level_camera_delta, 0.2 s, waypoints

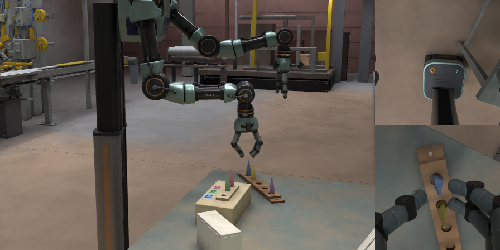R 222 474 1760, 8 99 13, 99 -9 11, 22, tips 0 -20 145, 12 19 146, -12 19 146. L 404 291 2066, 0 100 0, -4 0 -100, 126, tips 0 75 145, 12 -74 147, -12 -74 147. Base. Camera 1395, 0 20 98, 100 0 0

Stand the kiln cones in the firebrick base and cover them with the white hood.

R500520499500502499496t500503500i500497500m500497500 L500500500 B500500500
